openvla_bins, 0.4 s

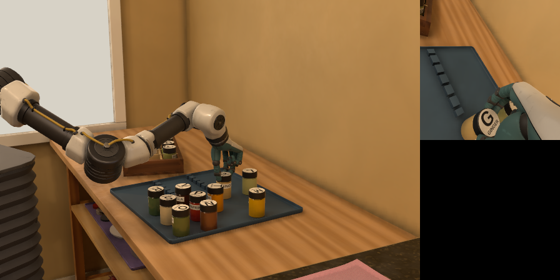R 39 104 1749, 1 96 27, 49 -24 84, 38, tips 15 22 124, 24 75 125, 6 76 125, -10 40 63, -21 39 57. Base. Camera 637, -1 -96 -26

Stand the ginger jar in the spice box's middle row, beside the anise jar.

122 85 134 128 128 128 62 127 121 131 128 131 129 128 130 129 128 128 126 127 128 126 128 128 128
